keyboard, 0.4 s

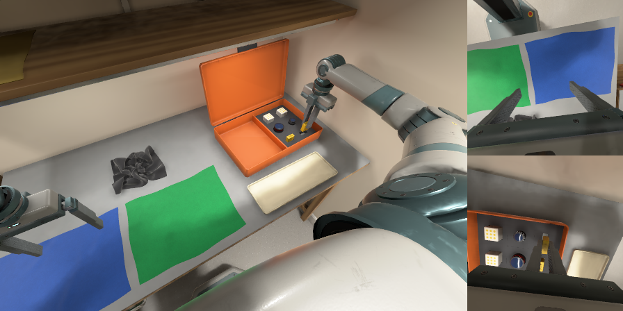R 327 595 640, -1 100 0, 53 0 -85, 15. L -418 515 138, 0 100 0, -88 0 -47, 128. Base. Head -28 52. Camera 1474, 0 79 61, 100 0 0

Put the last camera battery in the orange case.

R> f4 x4
